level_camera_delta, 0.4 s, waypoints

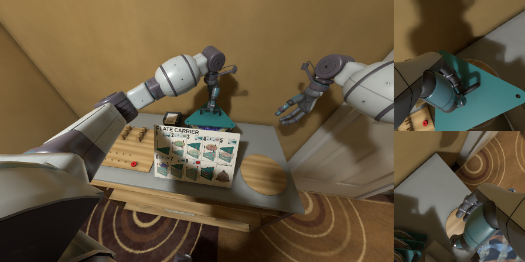R 423 418 509, -71 70 -8, 70 71 4, 44, tips 22 26 153, 30 90 154, 6 90 154. L 84 437 604, -8 87 -49, -10 -50 -86, 7, tips 22 -45 153, 30 -71 154, 6 -72 154. Base. Head 22 46. Camera 709, 0 72 70, 100 0 0

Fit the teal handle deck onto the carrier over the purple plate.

R500500500500500500499t500500500i500500500m500501500 L500510500497500501493t503481494i499514495m500507497 B500500500
